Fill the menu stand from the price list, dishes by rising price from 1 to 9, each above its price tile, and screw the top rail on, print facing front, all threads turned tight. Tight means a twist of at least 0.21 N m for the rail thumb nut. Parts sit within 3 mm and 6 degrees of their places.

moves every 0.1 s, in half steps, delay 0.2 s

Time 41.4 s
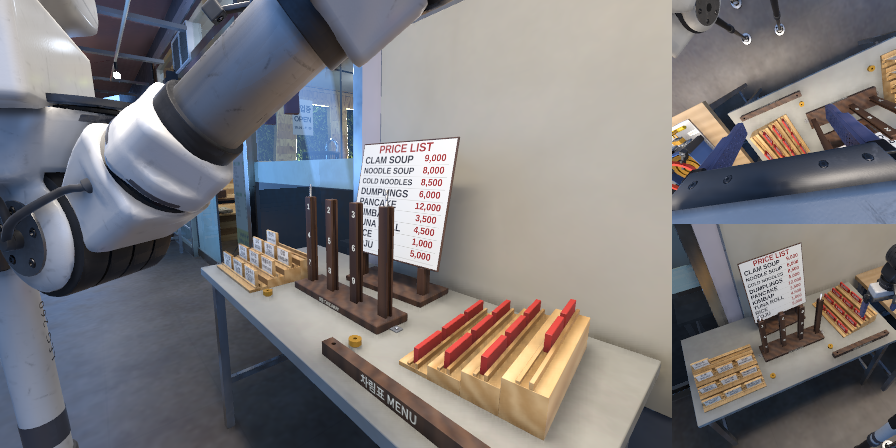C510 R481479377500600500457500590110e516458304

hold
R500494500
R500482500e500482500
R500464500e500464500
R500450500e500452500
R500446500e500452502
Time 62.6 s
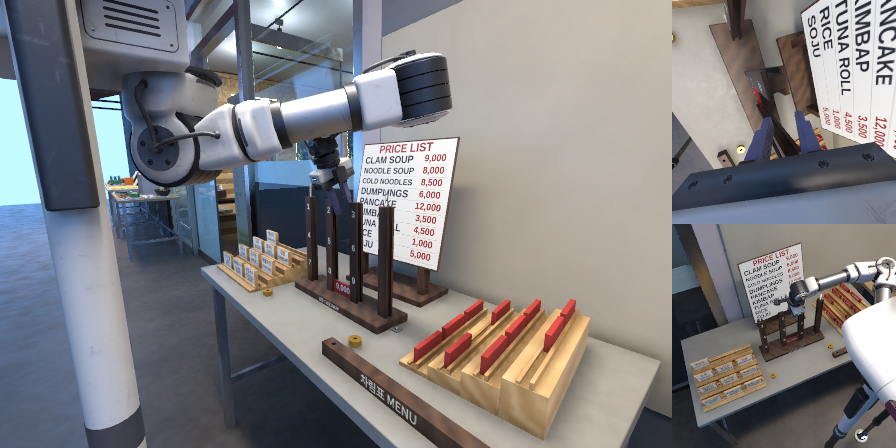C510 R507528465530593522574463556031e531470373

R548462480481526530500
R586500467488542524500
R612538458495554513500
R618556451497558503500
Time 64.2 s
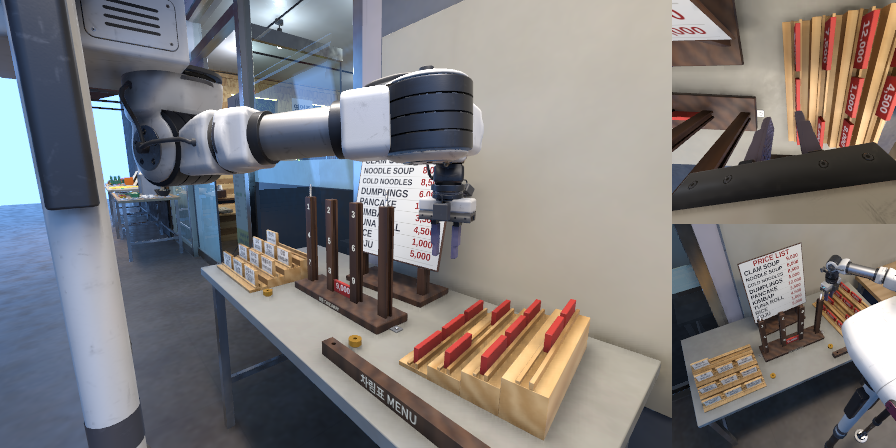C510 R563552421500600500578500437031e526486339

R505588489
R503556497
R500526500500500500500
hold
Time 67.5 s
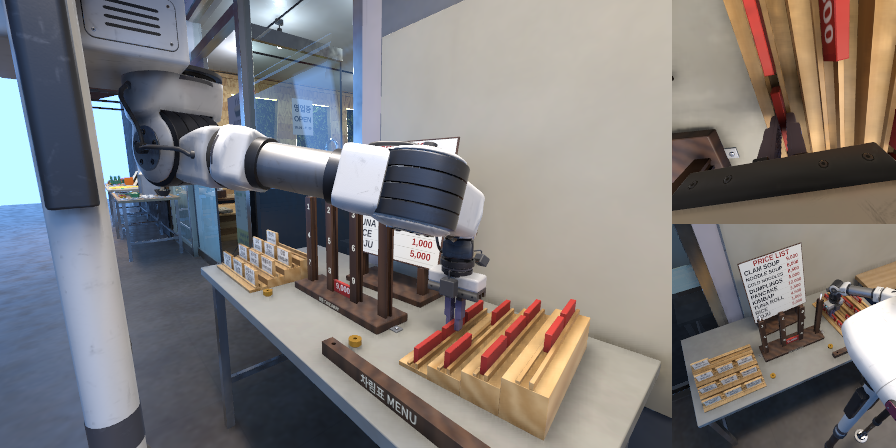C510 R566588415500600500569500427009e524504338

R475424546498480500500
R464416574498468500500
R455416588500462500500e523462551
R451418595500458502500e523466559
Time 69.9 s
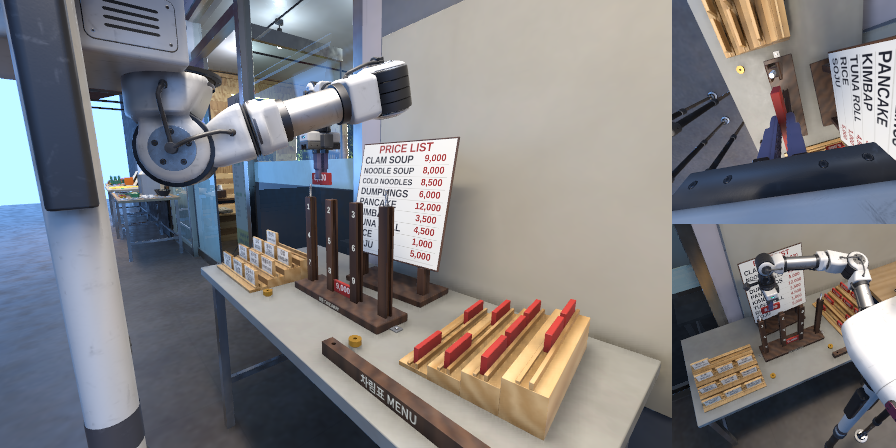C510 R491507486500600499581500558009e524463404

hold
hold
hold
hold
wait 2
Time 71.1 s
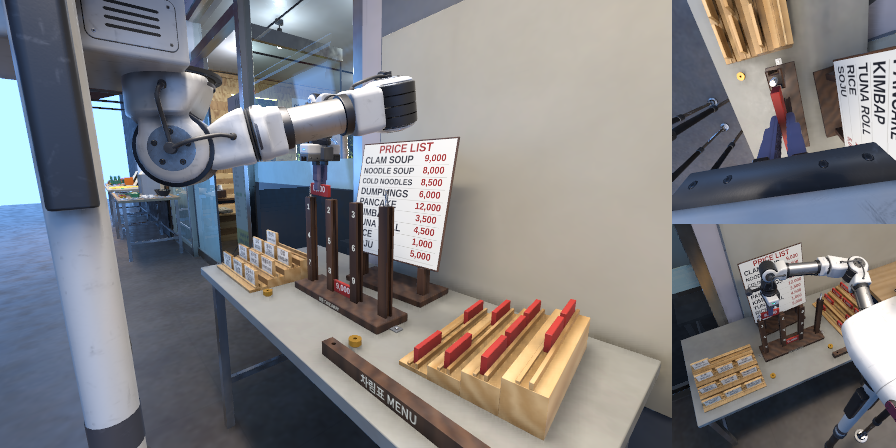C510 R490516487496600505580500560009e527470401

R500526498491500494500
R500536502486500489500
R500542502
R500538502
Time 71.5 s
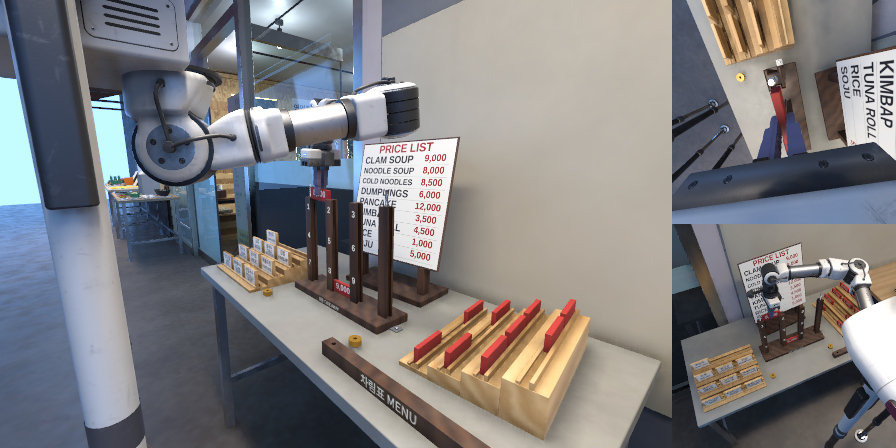C510 R490519486496600505580500560009e527472401

R500524500
R500510500
hold
hold
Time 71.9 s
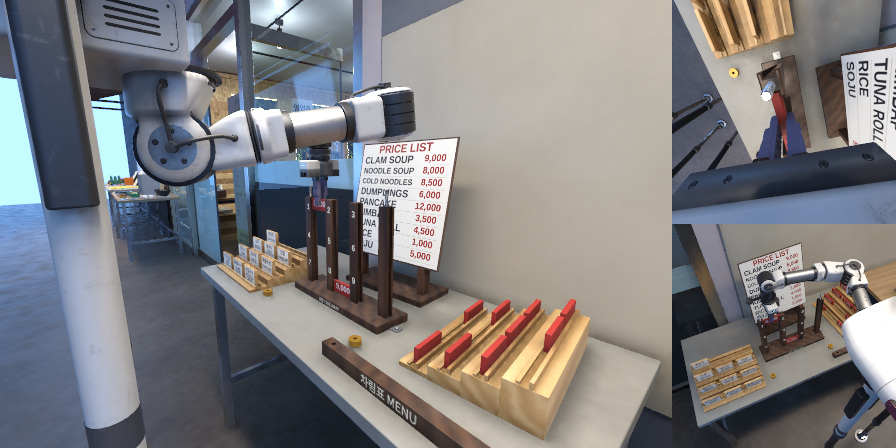C510 R490526486500600500580500560009e527474404

hold
R500502500503500497509
R502506500506500491500
R502512500512500482500
R504518501516500477500
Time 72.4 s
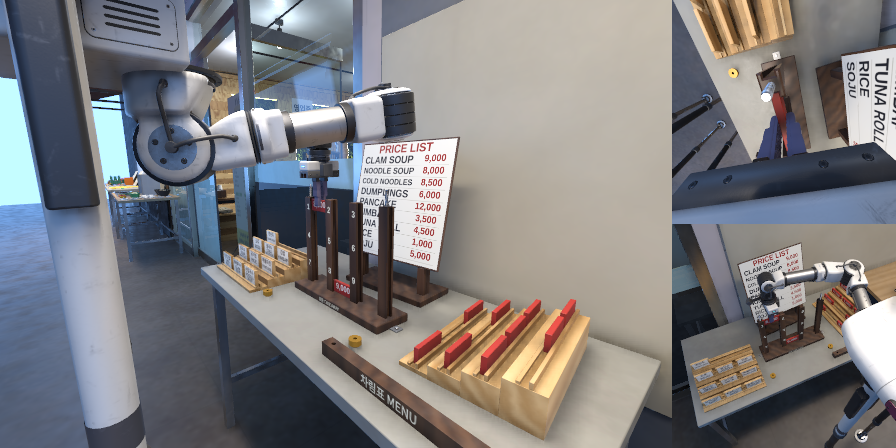C510 R490527486500600500580500560009e527474404

R503520503518500475509
R503522503518500475509
R503520503518500473500
R506524501518500475509
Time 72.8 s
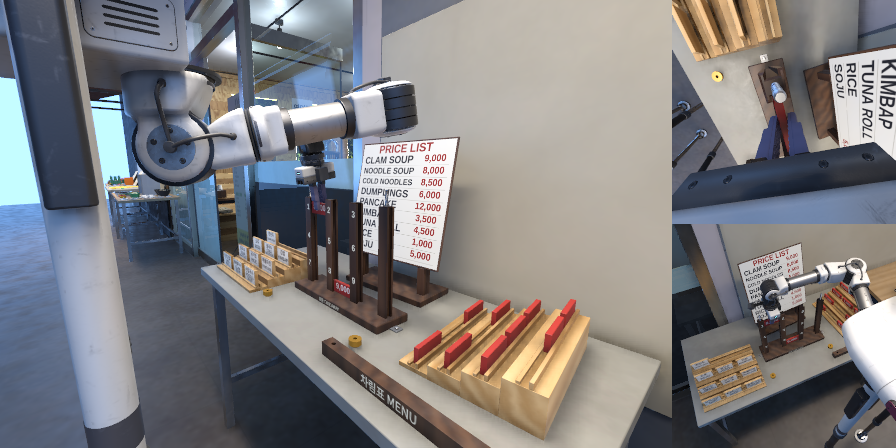C510 R490530487514598511579482559013e527472402

R506542501515500479500
R506562501512502484509
R505582503507500489500
R505594503
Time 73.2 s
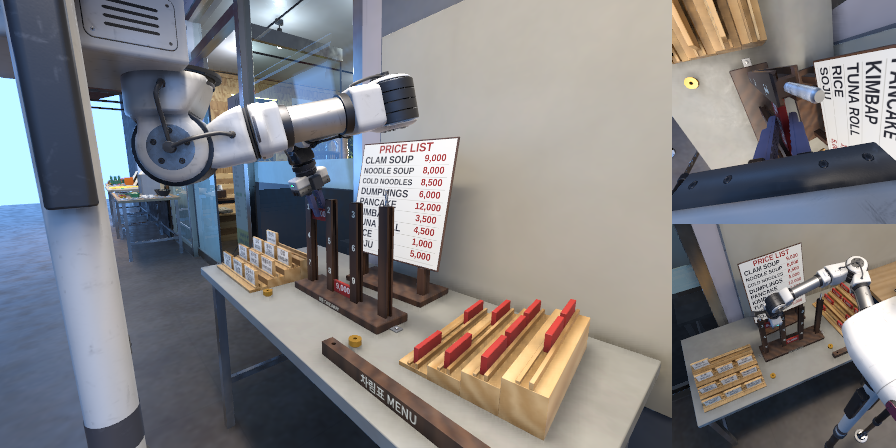C510 R490533487528593522575464556016e527470402

R506602501
R506604501
R506604501
R505602503
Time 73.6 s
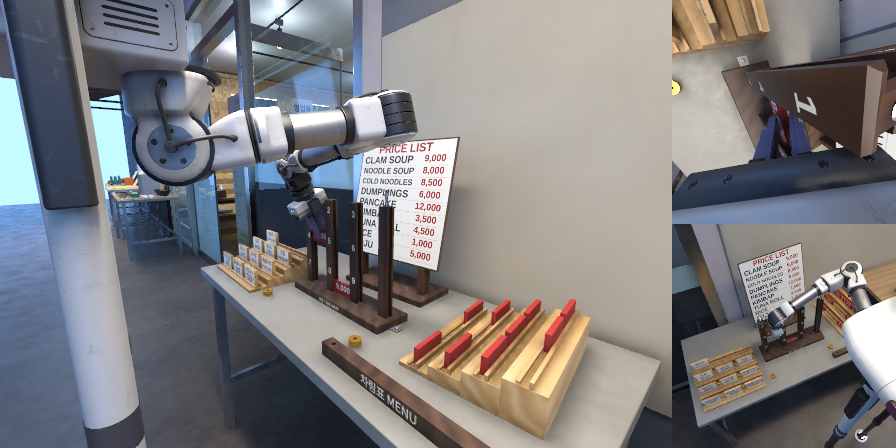C510 R490552487533591525573458555015e527478405

R505604503
R508600502500502500500
R508582502
R507558504
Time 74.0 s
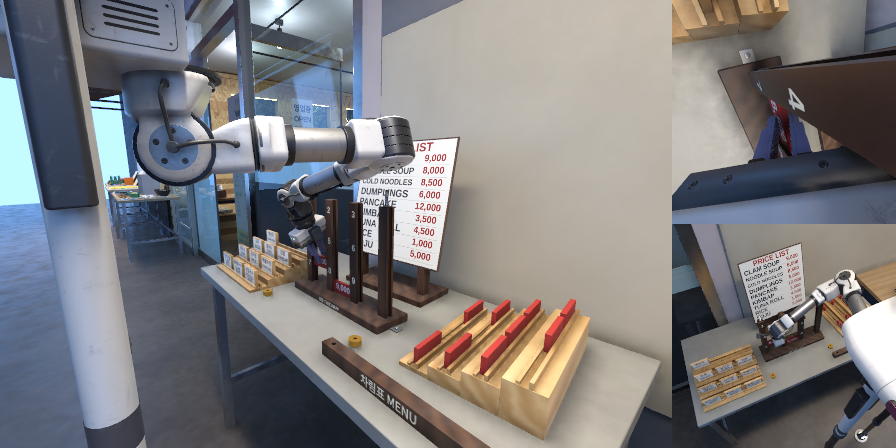C510 R490572487534591525572458555016e527489408

R505532503
hold
hold
R506506501500500500515
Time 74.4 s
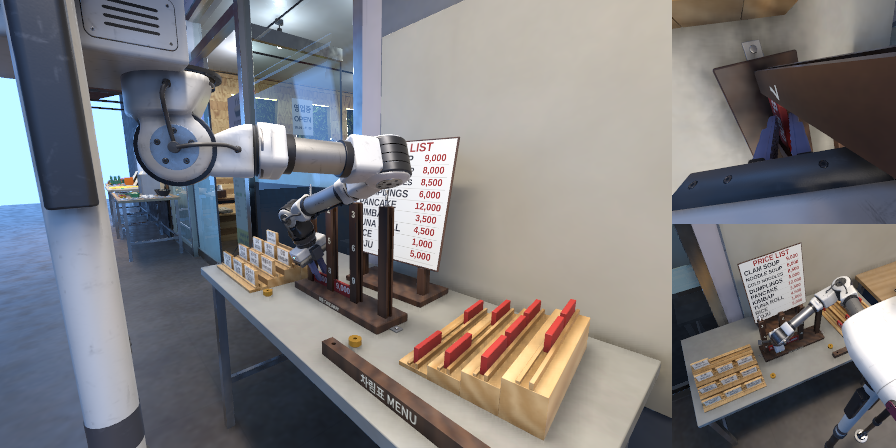C510 R490584486533591525573458554016e526496409

hold
hold
hold
R503504503
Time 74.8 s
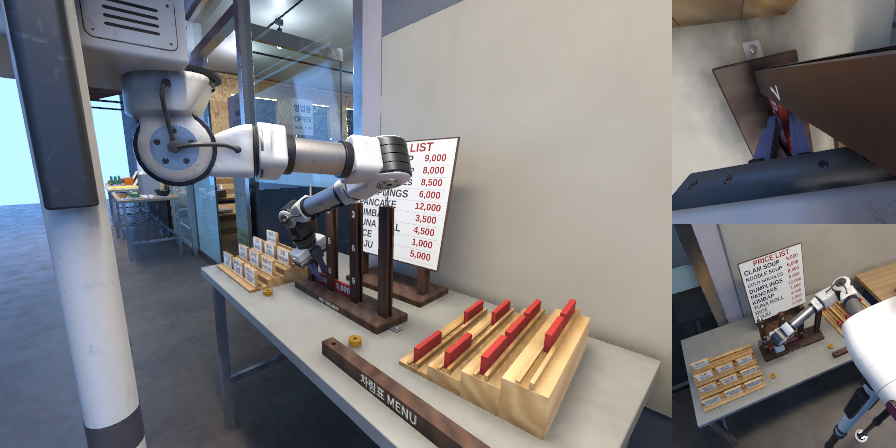C510 R490584486533591526573458554016e526496409

hold
hold
hold
R500482500
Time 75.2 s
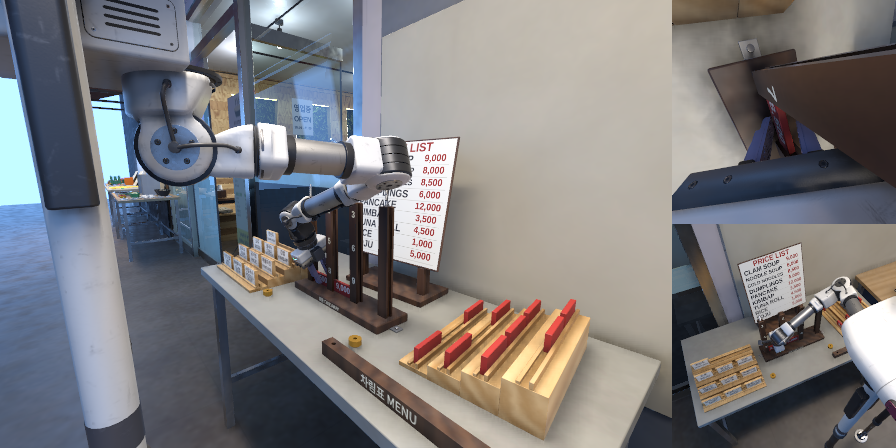C510 R491585487534591525573458554031e526496409

R500460500
R500424500
R500396500
R500372502
R498362500
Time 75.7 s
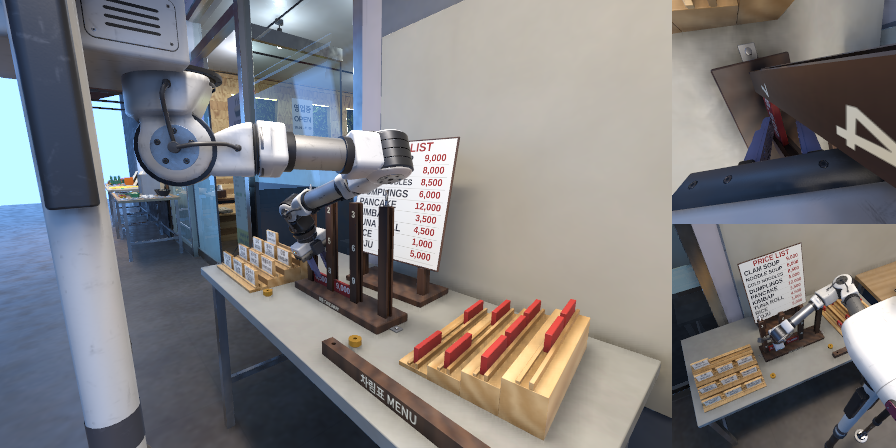C510 R491577487534591525573458554031e527492408

R498360500e499428479
R498360500e494432480
R498362500495500505500e491438484
R498366501489500514500
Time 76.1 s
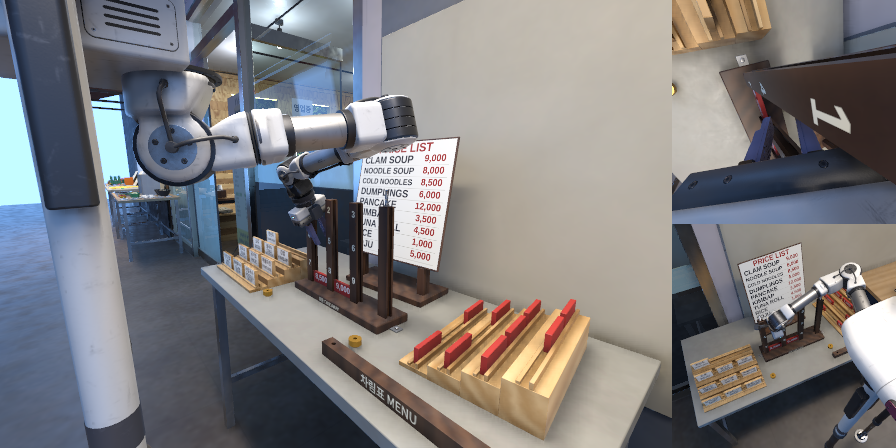C510 R491550487534591526573458554031e527476404

R498384500482502525500
R500406498476502531500
R506418493475504535500
R518428484475508535500
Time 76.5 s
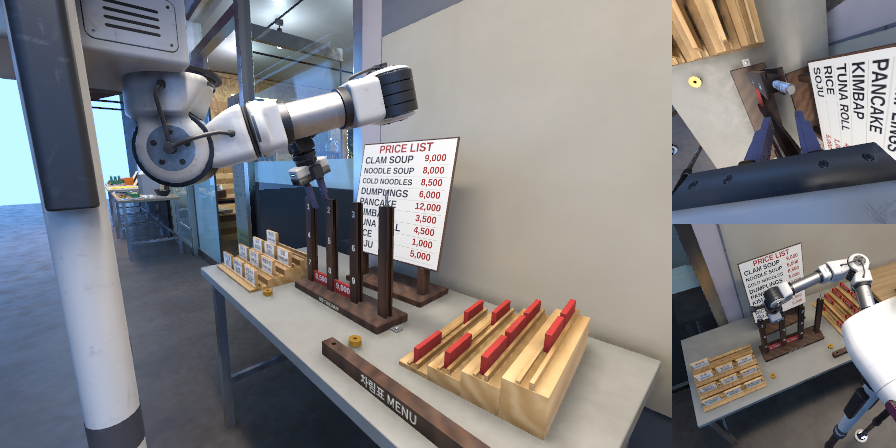C510 R491524487526595519576468557031e526465401

R555456459483520529500
R591490437489532520500
R612516425494540509500
R616530424497542503500
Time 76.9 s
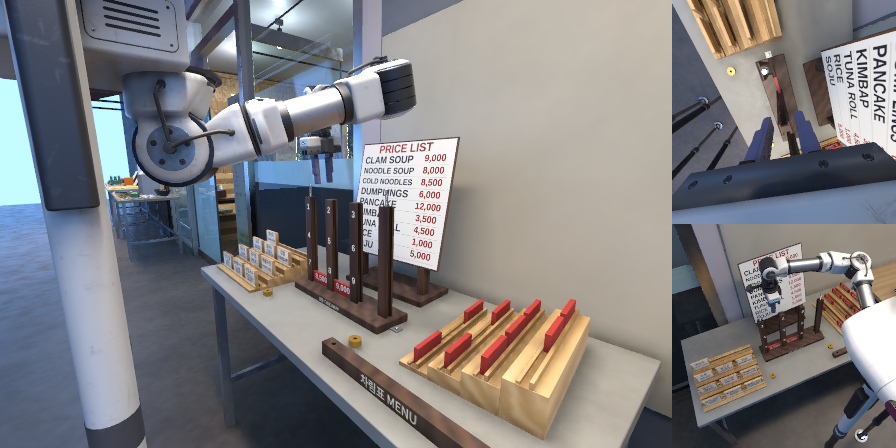C510 R495510483504600503584495554031e526464399

R614536424500542500500
R614538424500542500500
R616536424499540498500
R616536424499540498500e501526424
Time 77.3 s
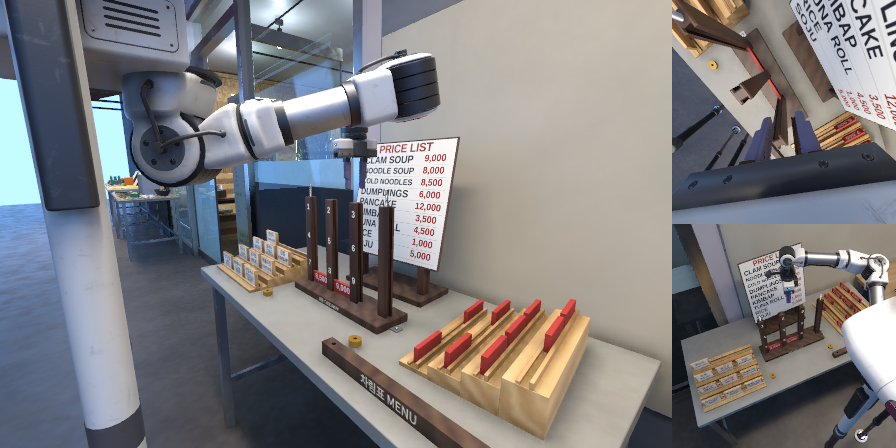C510 R518514468499600500596501529031e530468380

R614536424500542498500
R615536422500542500500
R616534424500540500500
R616534424500540500500
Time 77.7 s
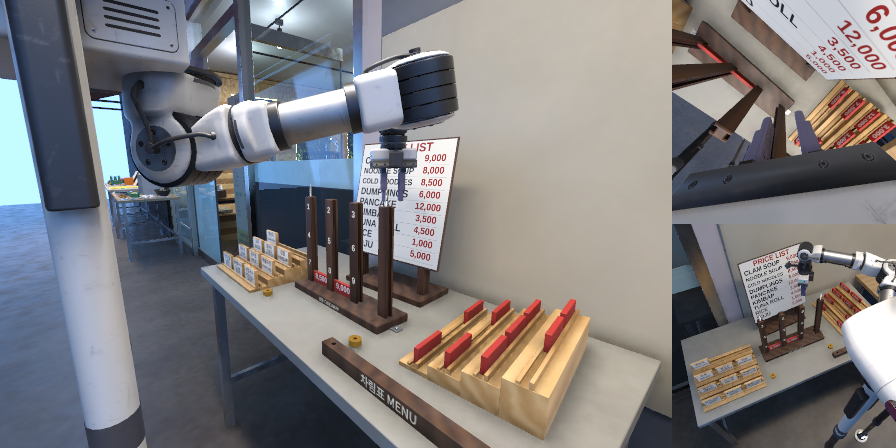C510 R541522453500600500600500500031e531473364

R616534424500542498500
R614536424500542498500
R614534424500540498500
R614536424500540500500
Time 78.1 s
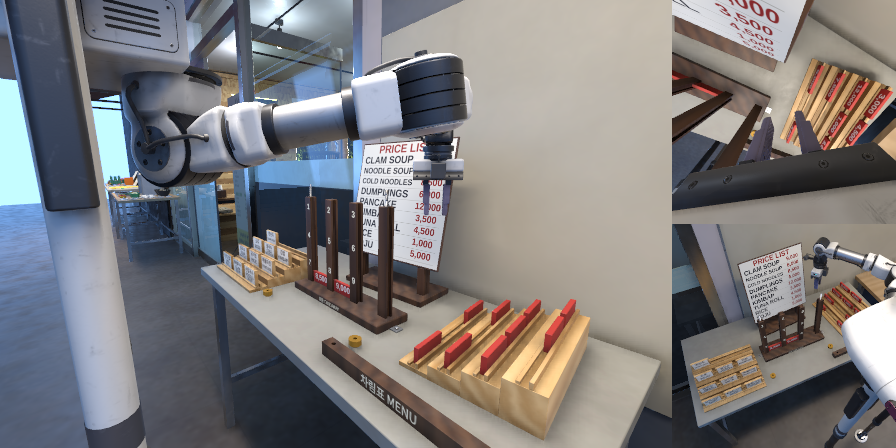C510 R564529438499600500596501472031e530477355

R614540426500540500500
R609550429499538498500
R599568437499534498500
R584590448500530498500
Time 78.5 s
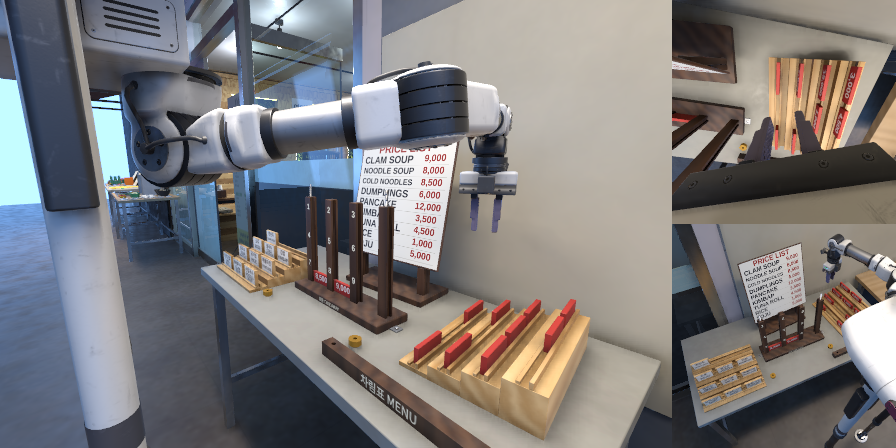C510 R587536423499600500584501446031e530481354

R560608463500522498500
R538612476500514498500
R519588490
R508558500
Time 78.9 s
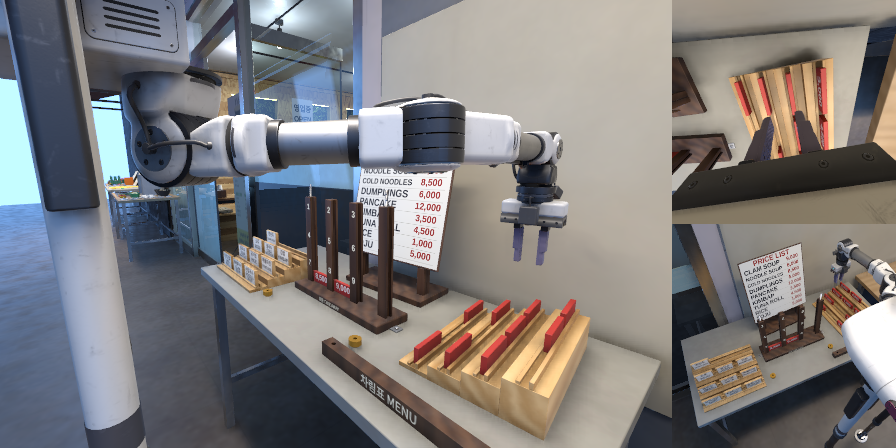C510 R604553412499600500571501429031e532489359

R501528502
hold
hold
hold
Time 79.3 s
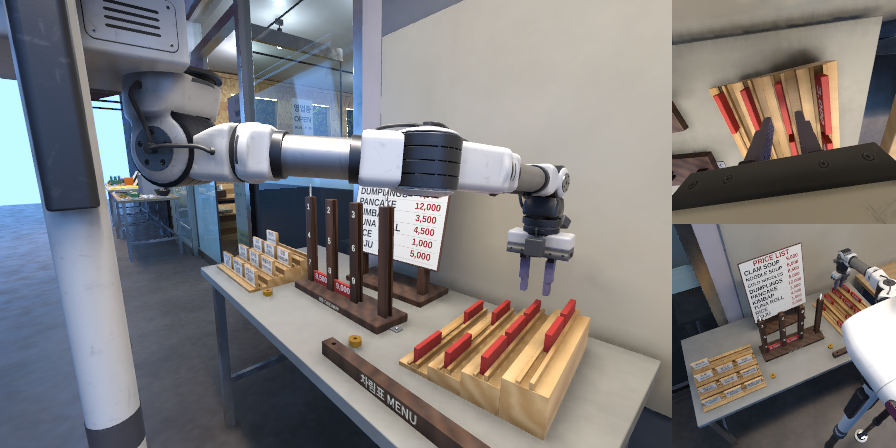C510 R607567411500600500569500428031e532496361

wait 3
R500510500
R499524498
R499544498
R499552498
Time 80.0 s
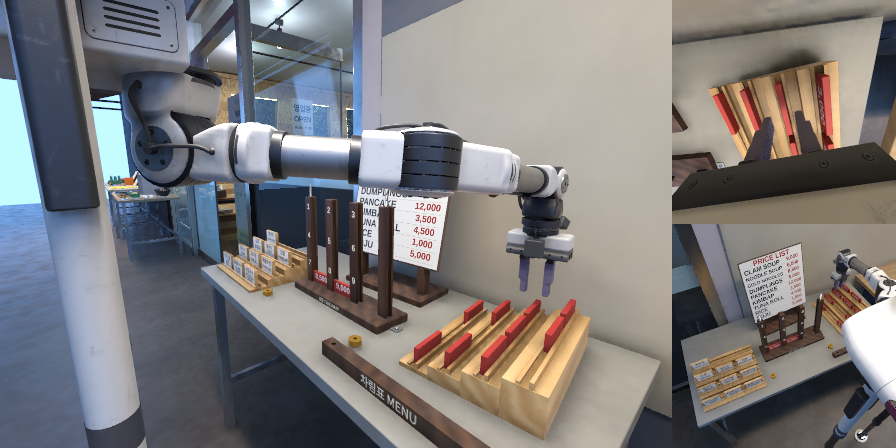C510 R606567411500600500569500428031e532497361

R500548500
R500536500
R502518500
hold
